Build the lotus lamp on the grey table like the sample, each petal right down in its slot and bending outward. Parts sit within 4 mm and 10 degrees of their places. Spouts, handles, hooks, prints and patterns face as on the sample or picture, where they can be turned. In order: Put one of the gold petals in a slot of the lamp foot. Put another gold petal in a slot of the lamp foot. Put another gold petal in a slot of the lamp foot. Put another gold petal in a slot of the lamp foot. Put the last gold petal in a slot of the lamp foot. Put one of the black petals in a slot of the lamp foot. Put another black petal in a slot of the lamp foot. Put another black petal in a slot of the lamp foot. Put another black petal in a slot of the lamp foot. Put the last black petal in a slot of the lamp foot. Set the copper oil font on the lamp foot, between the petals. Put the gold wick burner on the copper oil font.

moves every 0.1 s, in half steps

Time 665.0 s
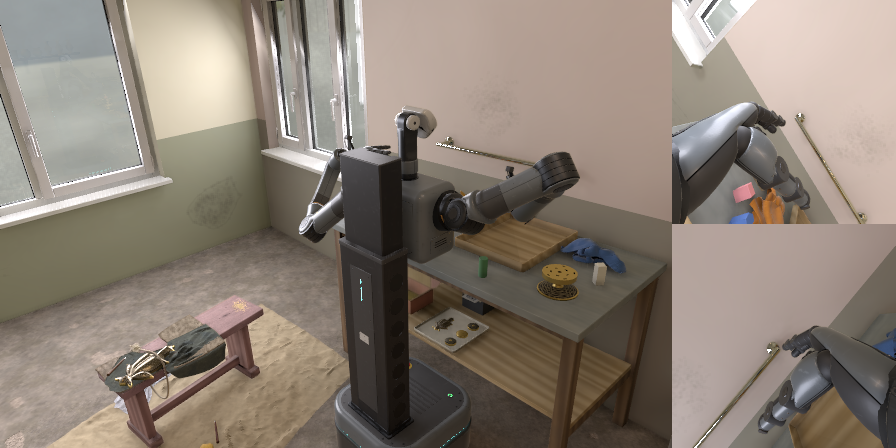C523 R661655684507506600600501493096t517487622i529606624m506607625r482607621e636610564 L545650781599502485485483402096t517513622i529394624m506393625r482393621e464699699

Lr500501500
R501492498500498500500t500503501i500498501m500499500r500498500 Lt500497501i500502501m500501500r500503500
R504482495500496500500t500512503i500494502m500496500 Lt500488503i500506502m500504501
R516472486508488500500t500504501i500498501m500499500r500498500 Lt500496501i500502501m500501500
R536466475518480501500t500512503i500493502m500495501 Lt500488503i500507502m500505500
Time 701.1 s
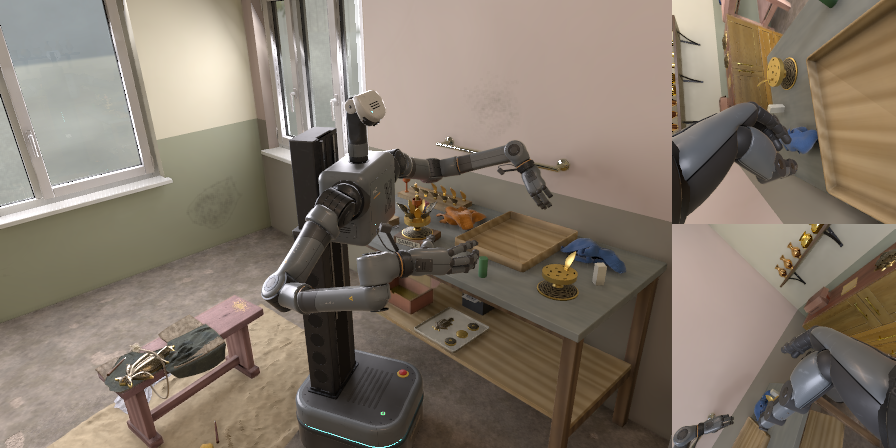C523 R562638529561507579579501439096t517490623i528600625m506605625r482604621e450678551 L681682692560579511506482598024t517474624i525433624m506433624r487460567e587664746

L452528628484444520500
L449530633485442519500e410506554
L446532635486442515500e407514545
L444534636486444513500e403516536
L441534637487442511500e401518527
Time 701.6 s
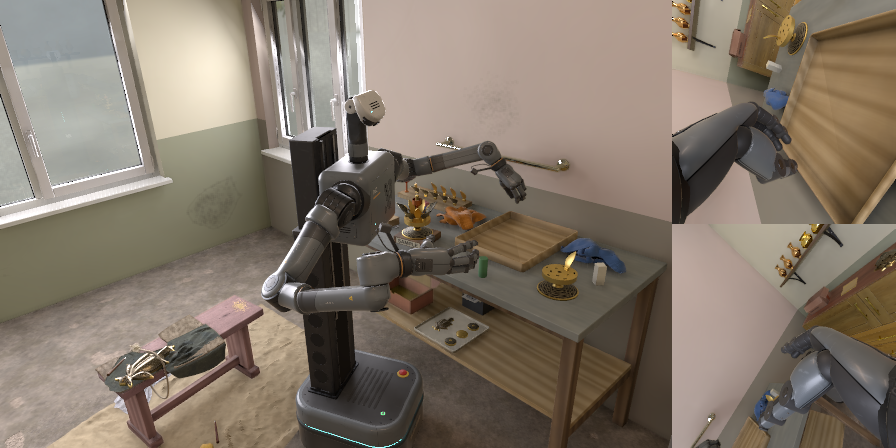C523 R561638529561507579579501439096t517490623i528600625m506605625r482604621e450679551 L666690728539589524456494590024t517474624i525433624m506433624r487460567e562666760

L439532639486440506500
L438532636487442503500
L435532638486442498500
L434528635487442494500
L433524631486444490500
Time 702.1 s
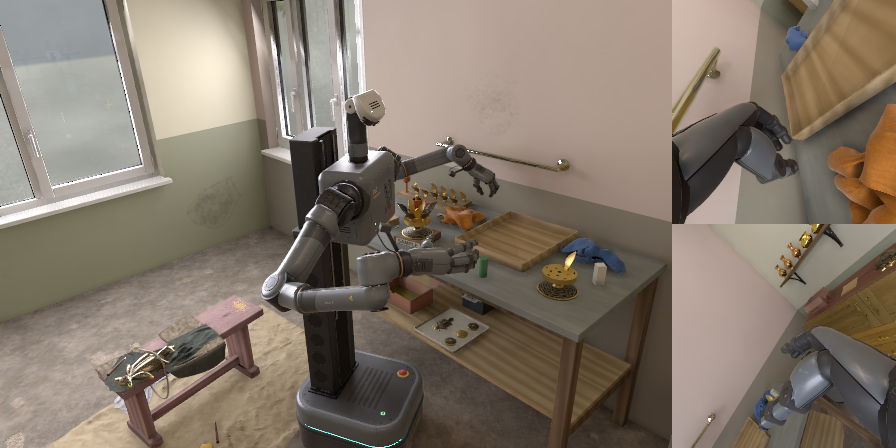C523 R561638529561507579579501439096t517490623i528600625m506605625r482604621e450678552 L648697765526592528416507554024t517474624i525433624m506433624r487460567e535672761

L431522628487446488500
L432518625486446484500
L431514622487446480500
L431508616488448476500
L427502613487450473500
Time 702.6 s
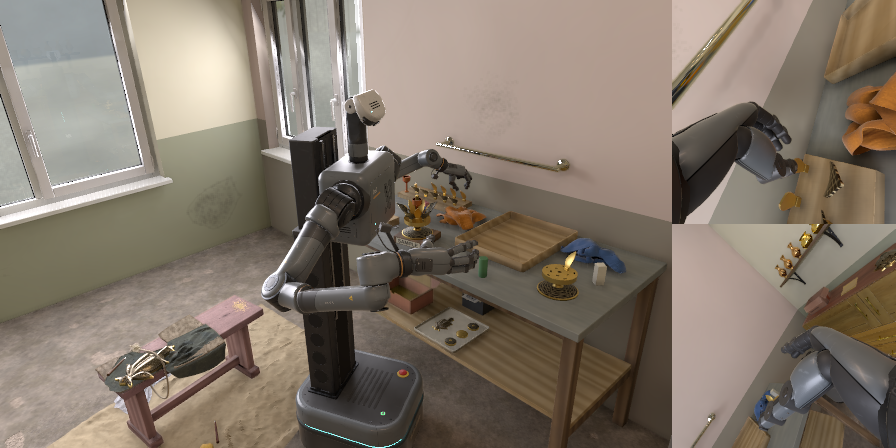C523 R561638529561507579579501439096t517490623i528600625m506605625r482604621e450678552 L629701798529591529404529506024t517474624i525433624m506433624r487460567e516679753

L427494606487452472500
L427486600488454470500
L427478592488456468500
L427476584490458470500
L433482569492464475500
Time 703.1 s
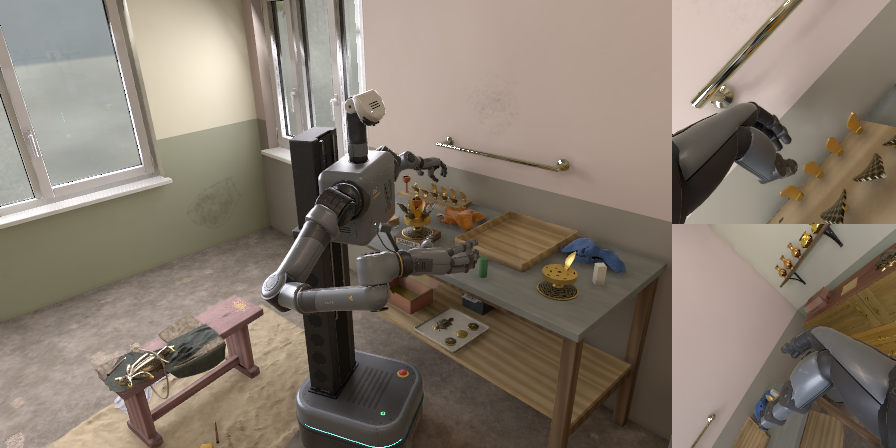C523 R561638529561507579579501439096t517490623i528600625m506605625r482604621e450678552 L609696824542585533422552464024t517474624i525433624m506433624r487460567e508686743

L442492552495472482500
L462514531497482489500
L479532517498490493500
L492536506
L498528501
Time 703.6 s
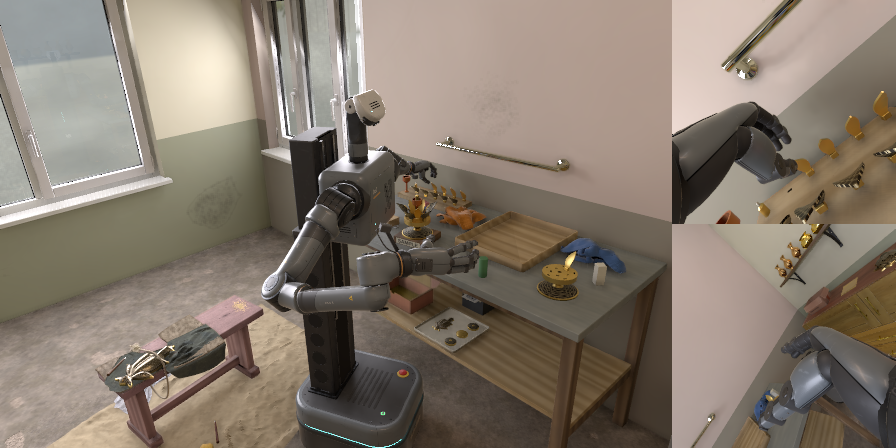C523 R562638529561507579579501439096t517490623i528600625m506605625r482604621e450678552 L602701830545582535432557454024t517474624i525433624m506433624r487460567e507690738

L500514500
hold
hold
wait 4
L503504503
L506512508
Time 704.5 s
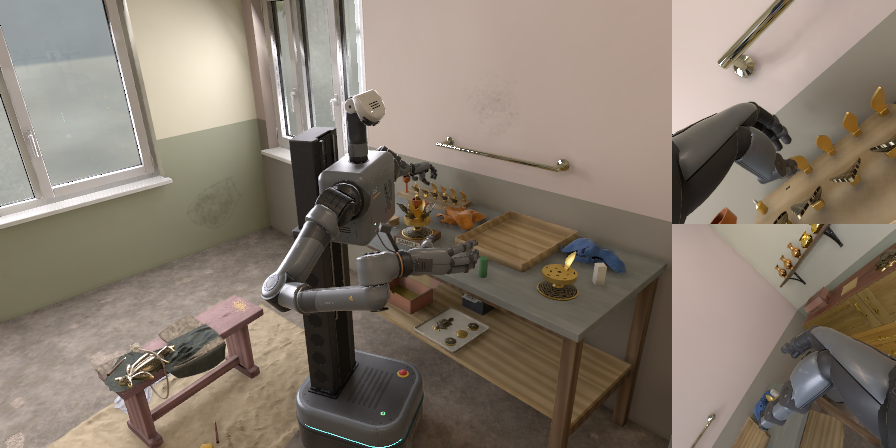C523 R561638529561507579579501439096t517490623i528600625m506605625r482604621e450678552 L602702831545582535432557454024t517474624i525433624m506433624r487460567e508690738

L511522513502498499500
L516528519t500496499i500502500m500502500
L517530519t500494499i500504500m500504500
L514528516
L510520509t500496500i500504500m500504500
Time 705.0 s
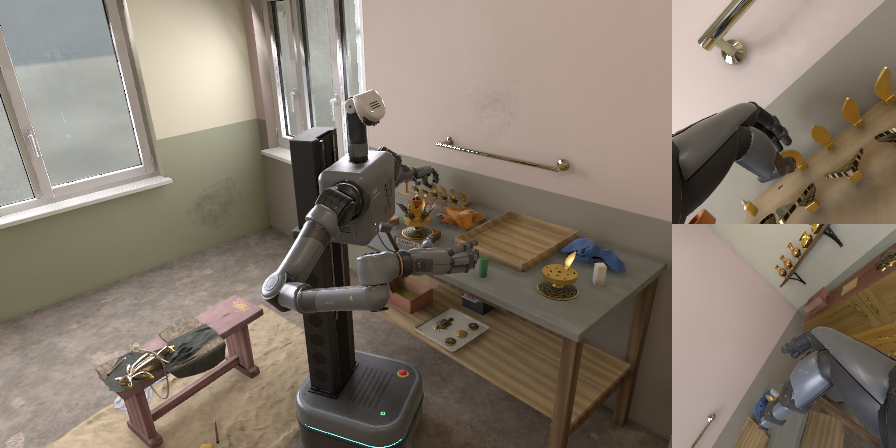C523 R562638529561507579579501439096t517490623i528600625m506605625r482604621e450678552 L605709835545581536432558454016t517469623i525436624m506437624r487460567e514693739

L507510504i500504500m500504500
Lt500498500i500504500m500504500
Lt500497500i500504500m500504500
L500500500501500498500t500497500i500504500m500504500
Lt500497500i500504500m500504500
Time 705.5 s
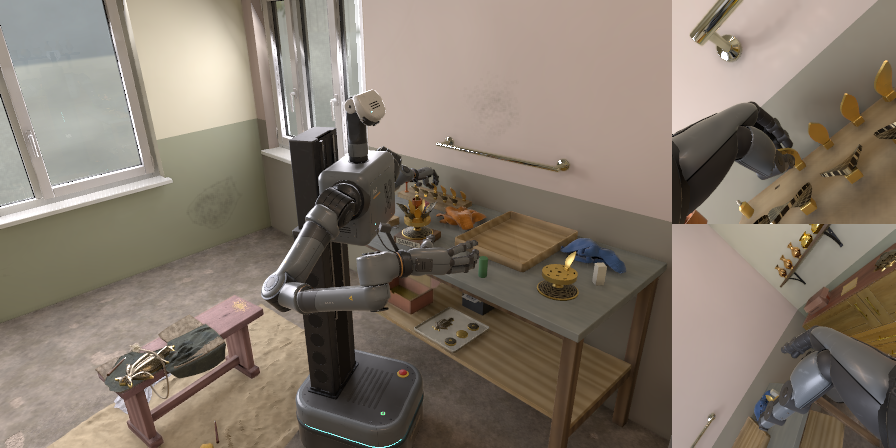C523 R561638529561507579579501439096t517490623i528600625m506605625r482604621e450678552 L606711836545581537433558455006t517465623i525442624m506443624r487460567e516693739

Lt500497500i500505500m500504500
Lt500496500i500505500m500505500
Lt500499500m500502500
Lt501492497i500504498m500503498r500500499
Lt502482493i499508496m500507496r500500497
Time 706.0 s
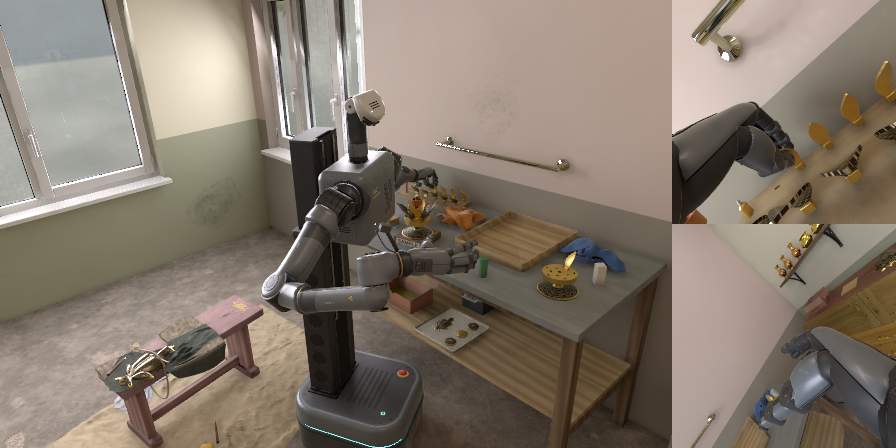C523 R561638529561507579579501439096t517490623i528600625m506605625r482604621e450678552 L606711836546581537433559455001t517463624i524446625m506447624r487460567e516694738

L498496501t503475489i499511495m500510494
L496486499i499511495r500500497
L493466496i499512495m500511494r500500497e484490506
L489448493r500500497e475484508
L481428486r500500497e462476510
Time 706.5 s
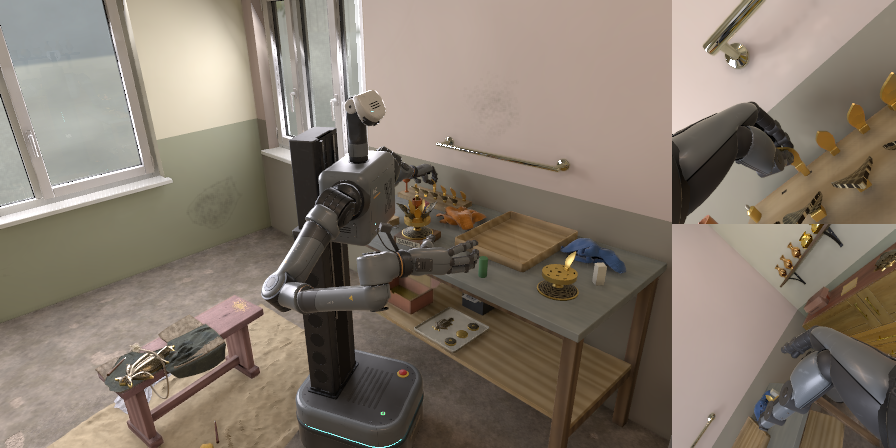C523 R562638529561507579579501439096t517490623i528600625m506605625r482604621e450678552 L605705835546581537433558455000t517461623i524446624m506447624r487459562e513692740

L475412479500502500500r500500497e454470508
L471406469499508502500e453468506
L473406462499514502500r500499497
L484418446498526499500
L497430427498538499500
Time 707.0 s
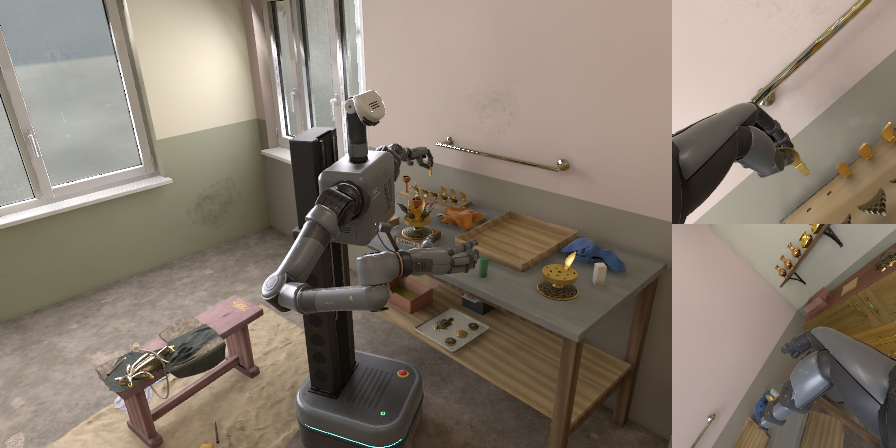C523 R561638529561507579579501439096t517490623i528600625m506605625r482604621e450678551 L599681825549581532428558462000t517461623i524446624m506447624r487459557e501684741

L517448407499550502500r500499499
L532462391498556501500
L541474381498558501500
L547478376499560502500e523506513
L550478373498560501500e533506517
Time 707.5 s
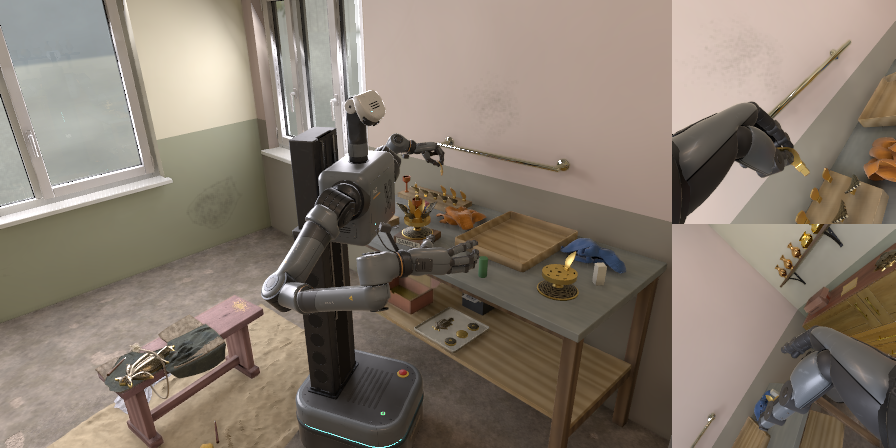C523 R561638529561507579579501439096t517490623i528600625m506605625r482604621e450678551 L607671795556583505417556501000t517461623i524446624m506447624r486458556e502682743

L550478373498560501500
L550478373499560502500
L552478371500560500500
L552478371498560499500
L552480371498560501500e576496533
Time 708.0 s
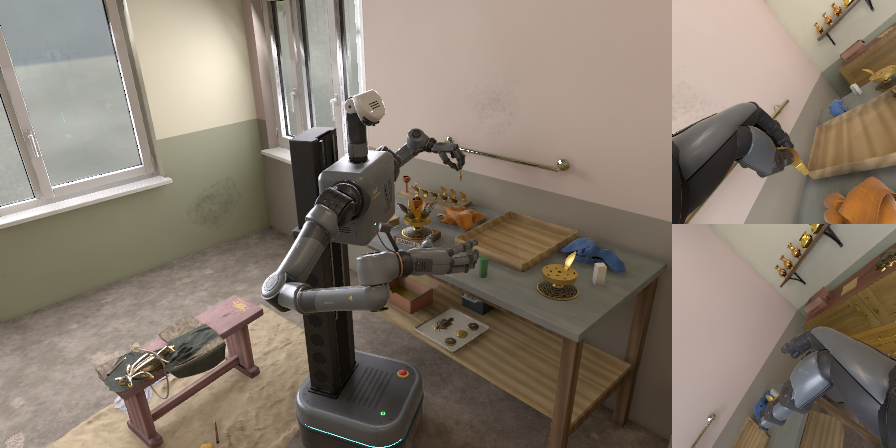C523 R561638529561507579579501439096t517490623i528600625m506605625r482604621e450678552 L619666763550584479426554541000t517461623i524446624m506447624r486458556e514681751

L550480373499560502500e587494532
L550478371500560500500
L552478371500558500500
L552478373502558501500
L552478373502558501500
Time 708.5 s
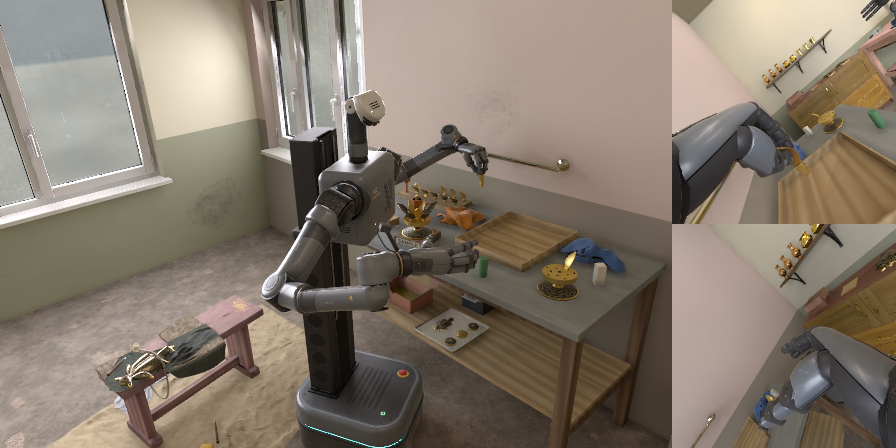C523 R561638529561507579579501439096t517490623i528600625m506605625r482604621e450678551 L633660724527585455462552576000t517461623i524446624m506447624r486458556e540677758

L550480371499556502500
L551480369500554500500e632468480
L551478369501548498500e632468466
L549478368500538500500e618468456
L549478368500526500500e606472446
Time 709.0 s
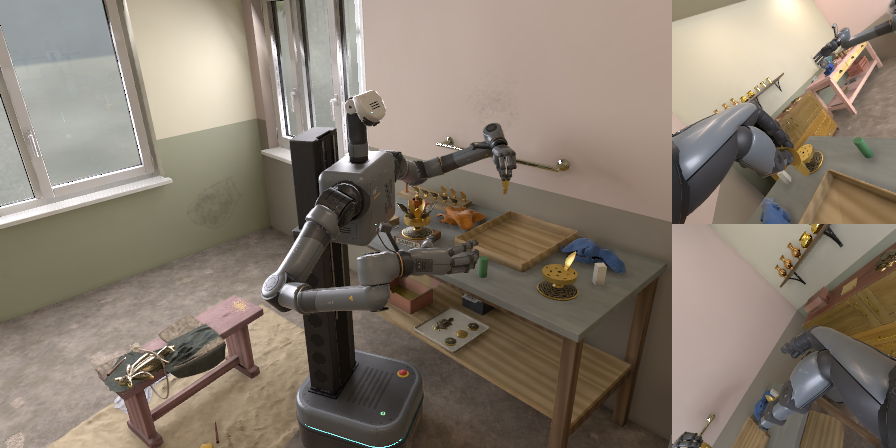C523 R562638529561507579579501439096t517490623i528600625m506605625r482604621e450678552 L646655688503586449501551586000t517461623i524446624m506447624r486458556e575667753

L547478368501512498500e591480440
L547478368499504498500
L545478367
L545480367
L545480365
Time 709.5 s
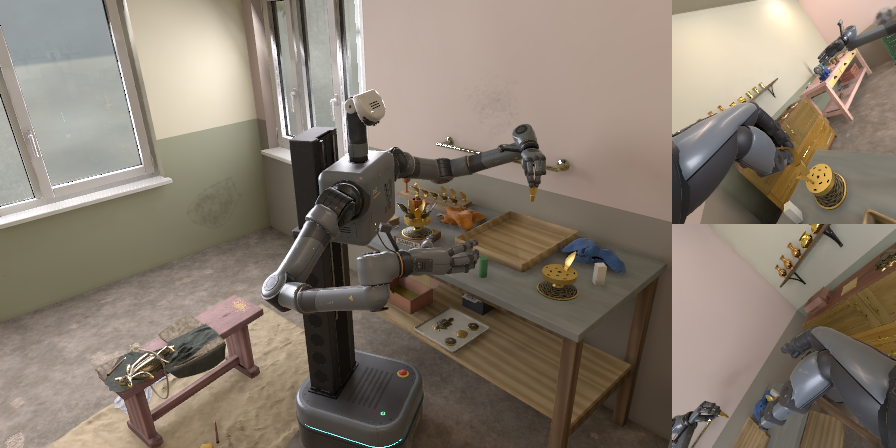C523 R562638529561507579579501439096t517490623i528600625m506605625r482604621e450678552 L659650654499586449507550586000t517461623i524446624m506447624r486458556e598662735

L544484369
L540498378
L533518395
L523552425
L513584454e497540464
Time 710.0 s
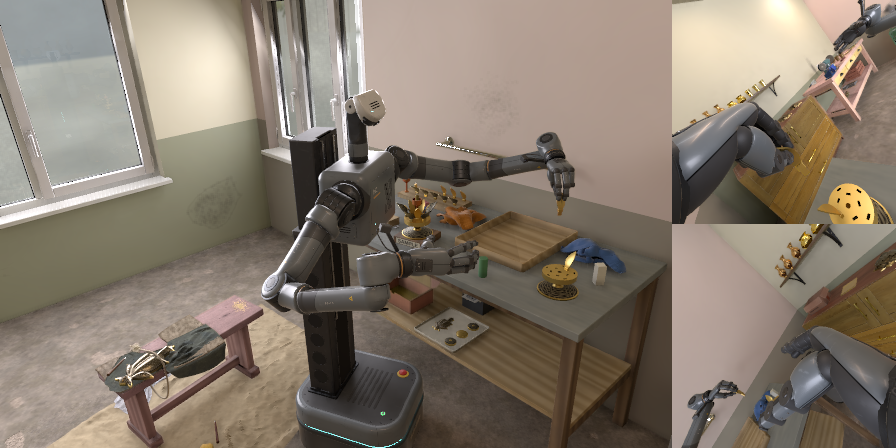C523 R562638529561507579579501439096t517490623i528600625m506605625r482604621e450678552 L669651627499586449506551586000t517461623i524446624m506447624r486458556e609659714

L506610477e484554483
L503622490e477556494
L499618498501500498500e476552497
L498610501
L498588501500500500500
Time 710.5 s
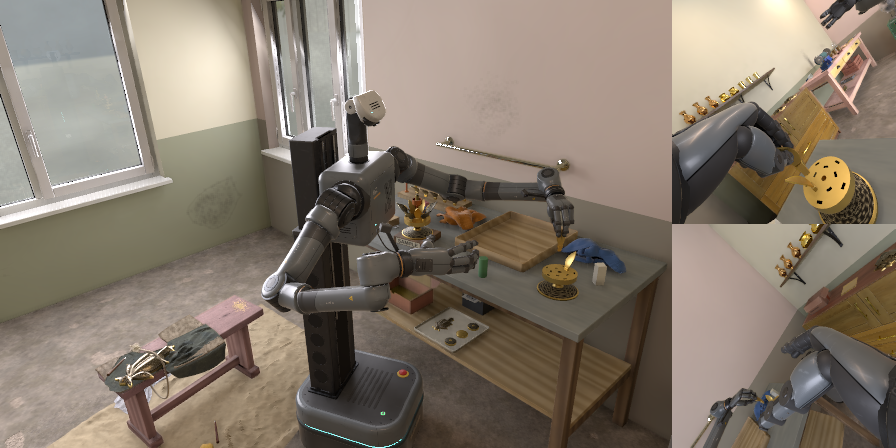C523 R562638529561507579579501439096t517490623i528600625m506605625r482604621e450679551 L670681622500586449506551586000t517461623i524446624m506447624r486458556e603673711

L498568499
L498544499
L498524499
hold
L500502500
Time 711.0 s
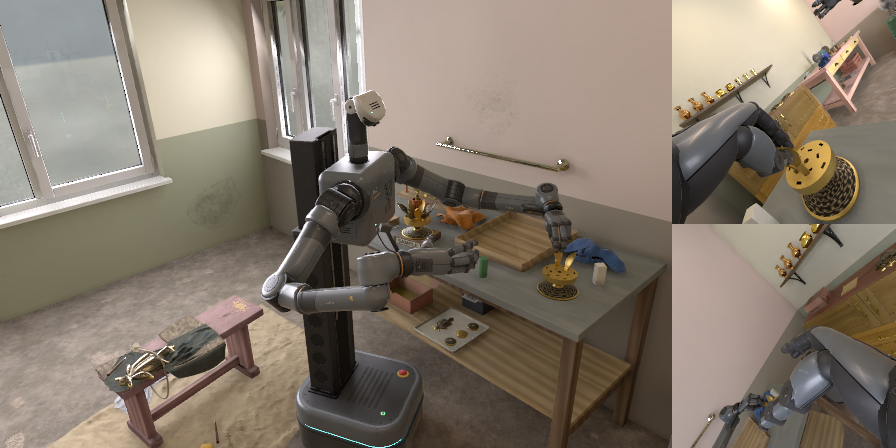C523 R562638529561507579579501439096t517490623i528600625m506605625r482604621e450679551 L670695622500586449506551586000t517461623i524446624m506447624r486458556e601677710

hold
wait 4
L498498499498500499500
L496498499494500498500
L494500500490500499500i499513494
L494500500490500499500
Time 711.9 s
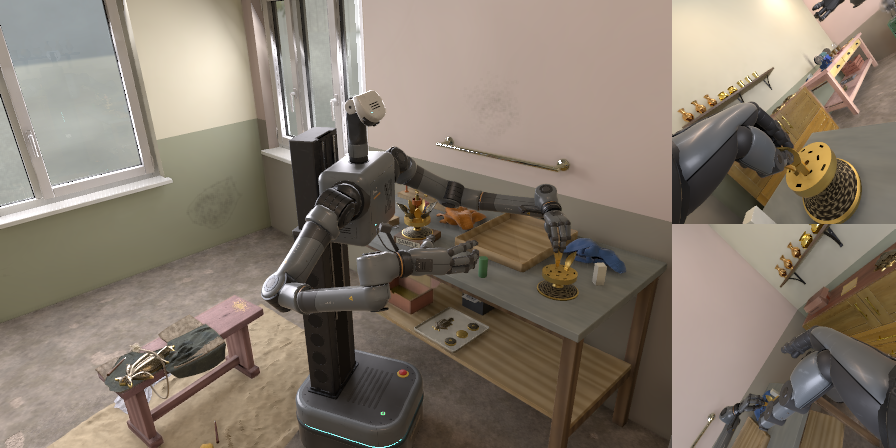C523 R562638529561507579579501439096t517490623i528600625m506605625r482604621e450679551 L669695622501584446507554584000t517461623i524446624m506447624r486458556e600678710

L496500499492500500500
L497500497
L499502498
L501506496
L501508498
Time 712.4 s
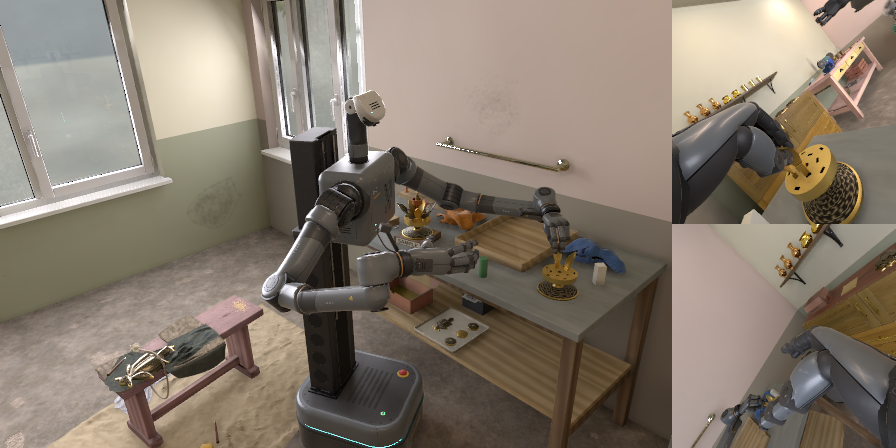C523 R561638529561507579579501439096t517490623i528600625m506605625r482604621e450679551 L669696621501582443507557582000t517461623i524446624m506447624r486458556e599680710

L500508500
L499512502
L500516500
L500520500
L502500499500500500500
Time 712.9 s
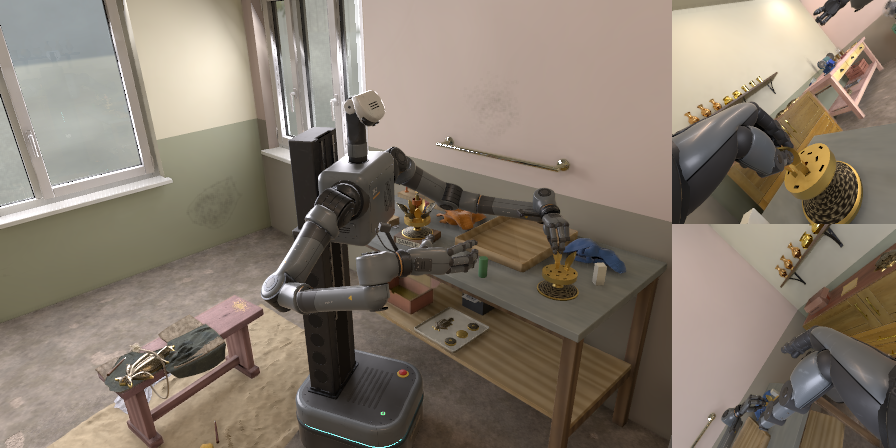C523 R561638529561506579579501439096t517490623i528600625m506605625r482604621e450679551 L669696622501581442507558581000t517460622i524446624m506447624r486458556e599680710

L501500498
hold
hold
hold
hold
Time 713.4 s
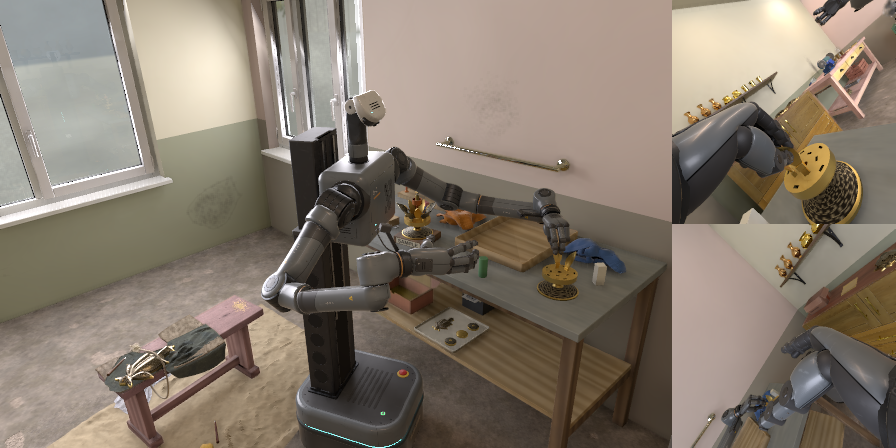C523 R561638529561507579579501439096t517490623i528600625m506605625r482604621e450679551 L669696621501582442507558581000t517461622i524446624m506447624r486458556e599680710

hold
L498502499500498500500
L498506501499496498500
L497508503497498497500
L498508501
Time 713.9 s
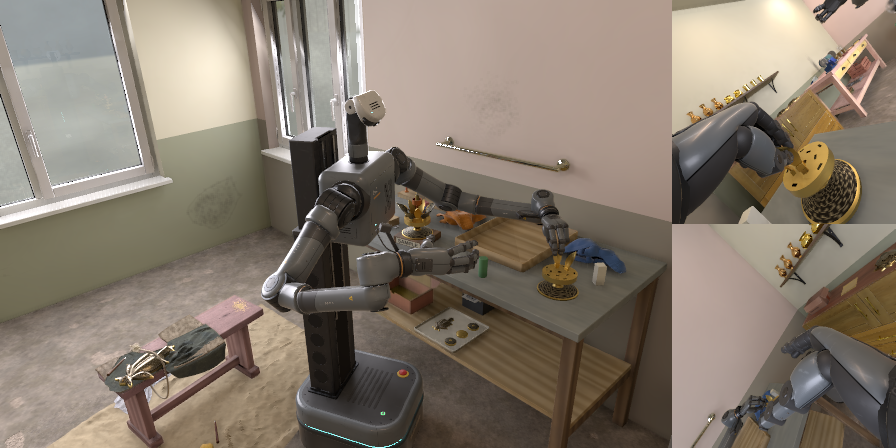C523 R561638529561507579579501439096t517490623i528600625m506605625r482604621e450679551 L669698621503581441506558581000t517461622i524446624m506447624r486458556e598681711

L500506500t504479491
L501506498
L500506500
L500506500
L500506500
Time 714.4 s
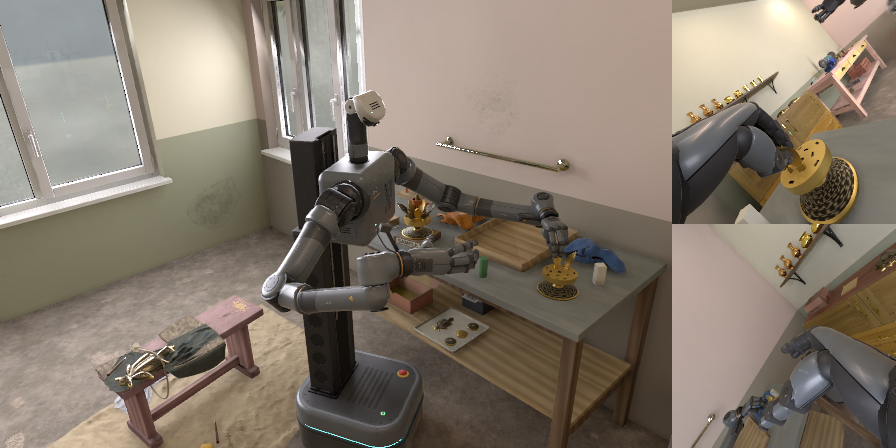C523 R561638529561507579579501439096t517490623i528600625m506605625r482604621e450679551 L669699621503581441506559581000t517461622i524446624m506447624r486458556e597682710

hold
hold
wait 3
L498502499t501489496i499507497m500506497
L498500499t500499500i500501500m500501500
Lt500501500i500499500m500499500
